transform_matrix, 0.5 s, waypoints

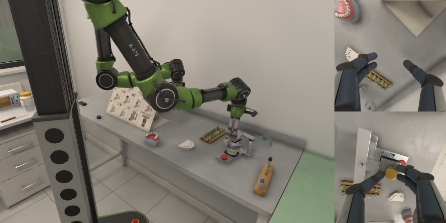R 627 -88 127, -6 -7 -100, -67 -74 9, 24, tips 0 -21 145, 12 20 147, -12 21 147. L 439 224 161, 0 0 -100, 34 94 0, 56, tips 0 37 146, 12 -36 146, -12 -36 147. Base. Camera 111 -877 639, 22 88 -41, 97 -24 0
right matrix: 0.740 -0.670 -0.057 0.627 -0.673 -0.737 -0.066 -0.088 0.002 0.088 -0.996 0.127; gripper: 0.024; thumb: 0.000 -0.021 0.145; index: 0.012 0.020 0.147; middle: -0.012 0.021 0.147
left matrix: -0.940 0.340 0.002 0.439 0.340 0.940 0.003 0.224 -0.001 0.003 -1.000 0.161; gripper: 0.056; thumb: 0.000 0.037 0.146; index: 0.012 -0.036 0.146; middle: -0.012 -0.036 0.147
base: 0.000 0.000 0.000

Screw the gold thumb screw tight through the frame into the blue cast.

right matrix: 0.903 0.429 0.031 0.625 0.430 -0.900 -0.073 -0.087 -0.003 0.079 -0.997 0.128; gripper: 0.031; thumb: 0.000 -0.024 0.145; index: 0.012 0.024 0.147; middle: -0.012 0.023 0.147
left matrix: -0.940 0.340 0.002 0.439 0.340 0.940 0.002 0.224 -0.001 0.003 -1.000 0.162; index: 0.012 -0.037 0.146; middle: -0.012 -0.037 0.147
